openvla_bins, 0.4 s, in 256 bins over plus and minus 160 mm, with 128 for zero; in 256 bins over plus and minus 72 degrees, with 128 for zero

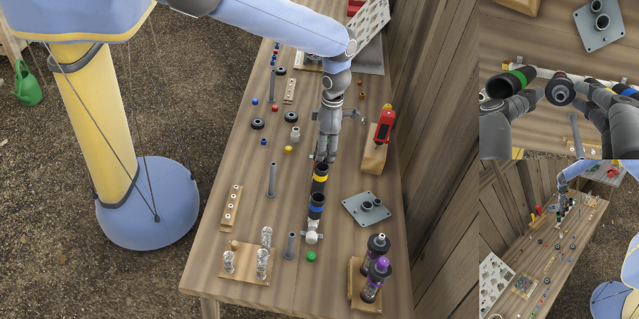R 258 -29 1259, 1 71 70, -7 70 -71, 46, tips 0 -36 177, 15 33 178, -15 33 178. Base. Camera 1019, 0 -71 -70

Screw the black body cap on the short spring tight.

128 128 128 128 131 131 66 128 132 128 128 125 128 128 128 128 128 128 128
